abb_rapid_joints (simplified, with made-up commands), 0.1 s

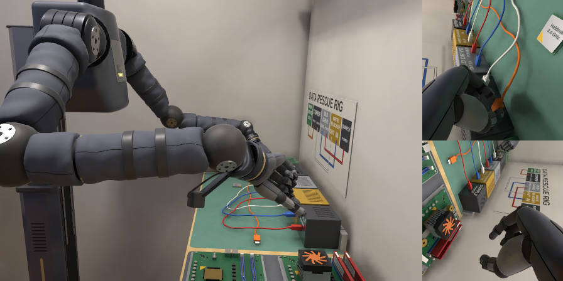R joints -5 55 6 99 97 -48 -114, 535 -402 211, 78 -7 -63, 9 100 0, 16, tips 15 25 125, 15 69 126, 6 43 74, -10 40 66, -22 39 60. L joints 31 21 -9 54 70 -66 -127, 640 262 45, 58 -5 -81, 10 100 0, 5, tips 16 -33 124, 15 -61 126, 7 -45 62, -10 -43 56, -22 -42 51. Torso joints 819. Base. Camera 341 -974 466, 5 97 -22, 100 -4 2
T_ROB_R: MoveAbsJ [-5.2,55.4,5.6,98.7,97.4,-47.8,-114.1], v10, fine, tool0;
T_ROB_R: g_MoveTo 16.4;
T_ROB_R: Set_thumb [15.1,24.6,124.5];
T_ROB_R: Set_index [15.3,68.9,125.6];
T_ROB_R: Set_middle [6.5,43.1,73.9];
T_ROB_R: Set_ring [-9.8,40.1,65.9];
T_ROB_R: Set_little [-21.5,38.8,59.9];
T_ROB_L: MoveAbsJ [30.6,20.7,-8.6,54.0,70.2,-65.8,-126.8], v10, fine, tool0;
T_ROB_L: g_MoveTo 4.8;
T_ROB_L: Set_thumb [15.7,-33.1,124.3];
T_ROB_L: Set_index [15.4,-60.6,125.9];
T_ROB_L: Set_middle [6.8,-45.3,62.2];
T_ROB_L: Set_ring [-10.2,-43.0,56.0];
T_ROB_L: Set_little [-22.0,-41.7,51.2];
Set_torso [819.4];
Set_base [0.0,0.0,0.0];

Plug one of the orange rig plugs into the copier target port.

T_ROB_R: g_MoveTo 16.9;
T_ROB_R: Set_thumb [15.3,24.4,124.6];
T_ROB_R: Set_index [15.0,69.2,125.6];
T_ROB_R: Set_middle [6.4,43.3,73.3];
T_ROB_R: Set_ring [-9.6,40.9,65.2];
T_ROB_R: Set_little [-21.3,38.8,60.0];
T_ROB_L: MoveAbsJ [32.9,20.1,-8.9,50.4,70.5,-66.1,-128.8], v150, fine, tool0;
T_ROB_L: g_MoveTo 0.0;
T_ROB_L: Set_thumb [17.4,-47.9,119.4];
T_ROB_L: Set_index [18.1,-45.2,120.3];
T_ROB_L: Set_middle [6.7,-44.8,62.6];
T_ROB_L: Set_ring [-10.7,-42.5,55.6];
T_ROB_L: Set_little [-21.6,-41.7,51.2];
Set_base [0.1,0.0,0.0];
